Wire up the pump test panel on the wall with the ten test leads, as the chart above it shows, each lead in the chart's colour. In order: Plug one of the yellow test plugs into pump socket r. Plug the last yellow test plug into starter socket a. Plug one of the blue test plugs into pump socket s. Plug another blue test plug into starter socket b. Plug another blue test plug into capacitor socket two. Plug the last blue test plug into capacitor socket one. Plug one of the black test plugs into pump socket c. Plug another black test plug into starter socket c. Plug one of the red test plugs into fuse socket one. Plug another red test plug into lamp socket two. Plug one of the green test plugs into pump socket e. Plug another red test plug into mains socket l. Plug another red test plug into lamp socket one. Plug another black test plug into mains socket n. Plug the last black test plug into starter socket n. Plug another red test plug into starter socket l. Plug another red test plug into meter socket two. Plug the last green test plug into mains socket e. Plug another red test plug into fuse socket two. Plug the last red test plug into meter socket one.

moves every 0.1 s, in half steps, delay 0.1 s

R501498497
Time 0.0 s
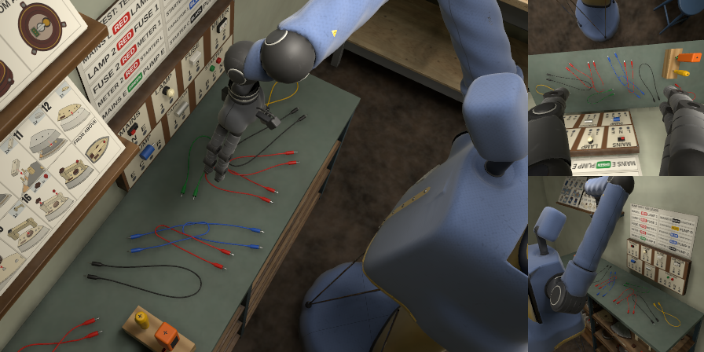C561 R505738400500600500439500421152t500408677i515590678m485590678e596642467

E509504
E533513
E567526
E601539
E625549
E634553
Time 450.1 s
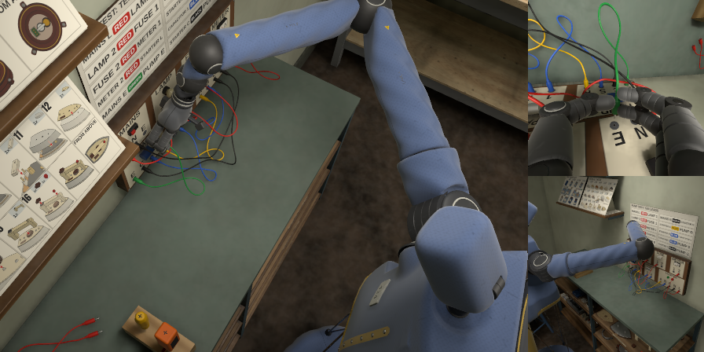C561 R451810442466593485456470415002t500487658i515510659m485513660e582723492

R499500498
hold
hold
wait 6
R494494500
R487492503
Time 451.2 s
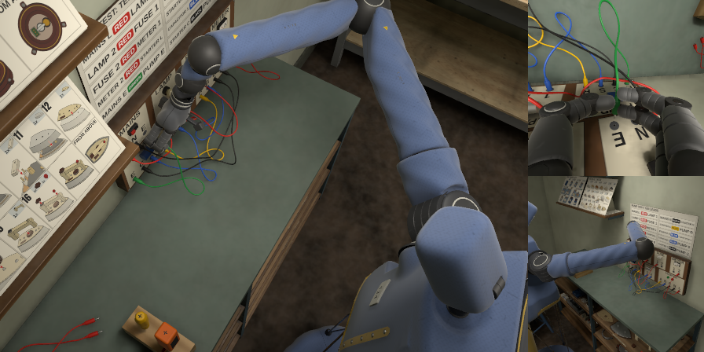C561 R450810442465593485456470415002t500487658i515510659m485513660e582723491

R483494504
R486498505
R490498504
R491498502
R493498501
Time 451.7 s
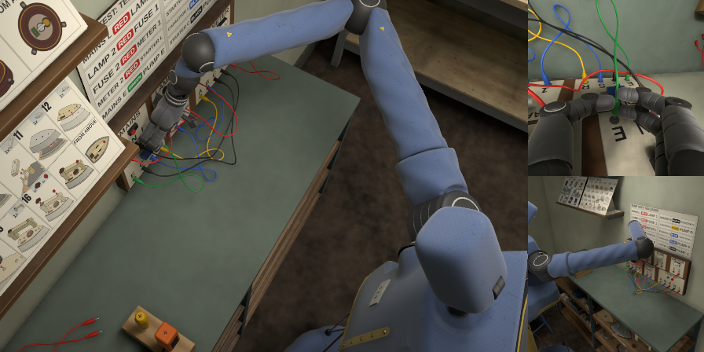C561 R446810444466593485456470415002t500487658i515510659m485513660e579723491

R494498500
hold
hold
hold
R499496498501500502500t500508495i500494497m500492496
R499492498t500507496i500495498m500493497
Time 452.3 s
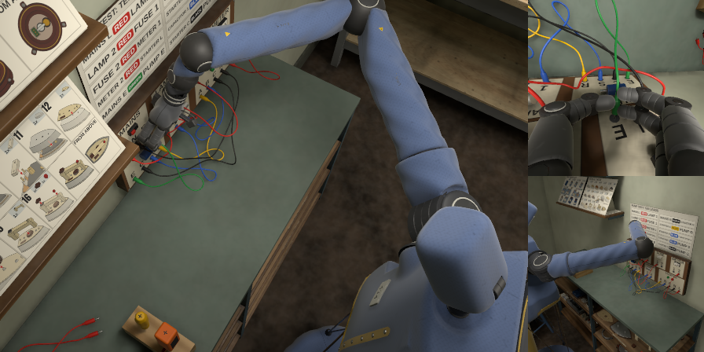C561 R446810444465593485456470415002t500487658i515511659m485513660e579723491

R500490500502502506500i500496498
R497488500502504509500t500506497i500497499m500494498
R498488501504504510500
R496488501505502509500t500506497
R496490501502502506500
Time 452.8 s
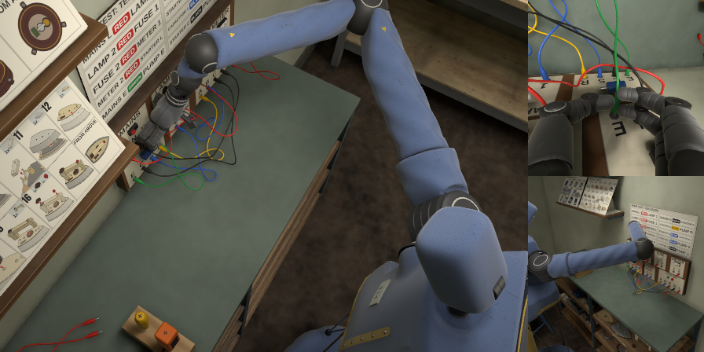C561 R445809445460591488456469415003t500487659i515510659m485513661e582724492

R496490501501502504500
R496490501t500506496
hold
hold
Rm500495497
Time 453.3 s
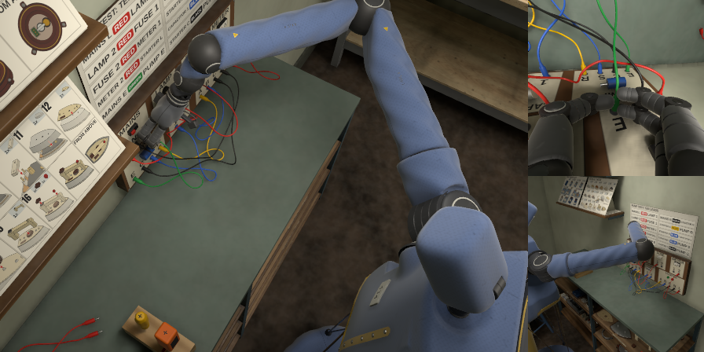C561 R444808445458590489456469416003t500486660i515510659m485512661e582724492

R499494498
hold
hold
hold
hold
hold
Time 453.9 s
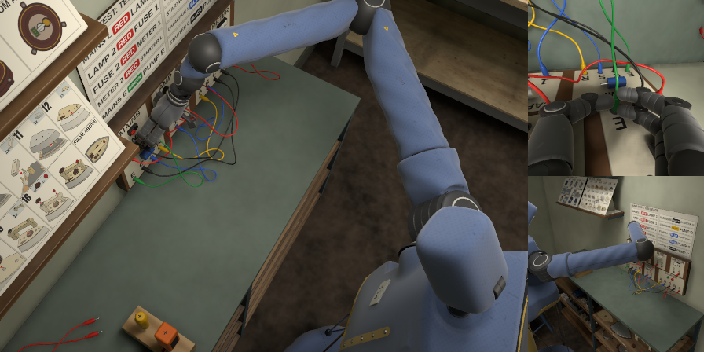C561 R444808445458590489456469416003t500486660i515510659m485512661e582724492

R497494497
hold
hold
hold
R496494498
Rt500510494i500494498m500492496e499496498
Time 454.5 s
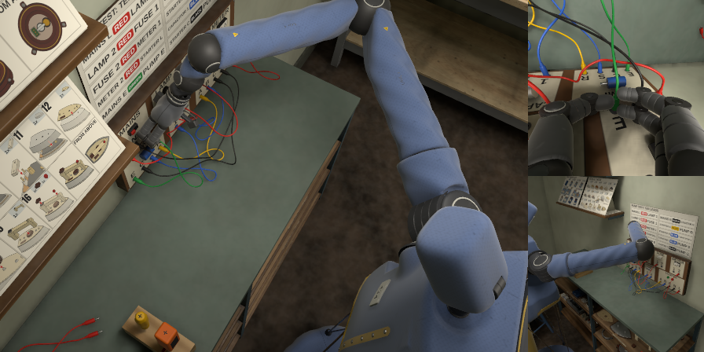C561 R444808445458590489456469416003t500486660i515510659m485512661e582724492

R493492498503500503500t500516489i500489494m500487492
R493490498t500520486i500486492m500484490
R492490499504502507500
R490488501504502510500t500521486i500486492
R492490499505502512500i500485491m500490495
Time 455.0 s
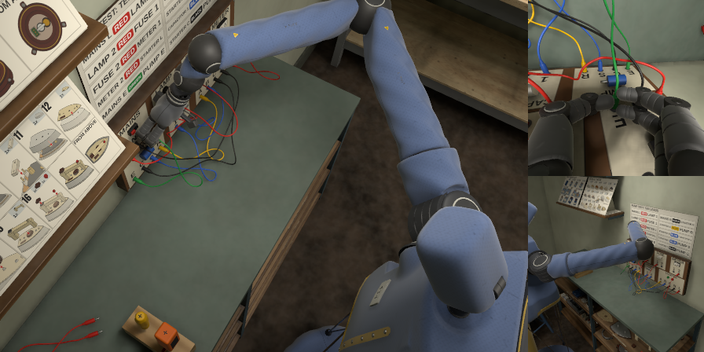C561 R444808446455589492456470416000t500487659i515511660m485502654e584724492

R490490498506504513500t500520486i500483490
R487492498506504513500
R486492499506504513500
R487494498505502512500
R490492495505502512500
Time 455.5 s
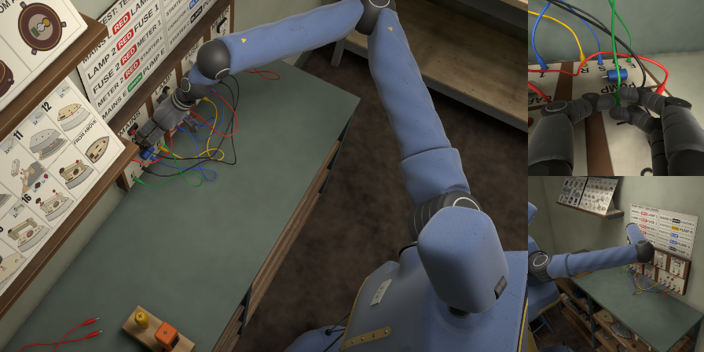C561 R443808447447585497456469416000t500488660i515512660m485500655e587726494

R489492496
hold
hold
R496494495
R503496495
R505496496
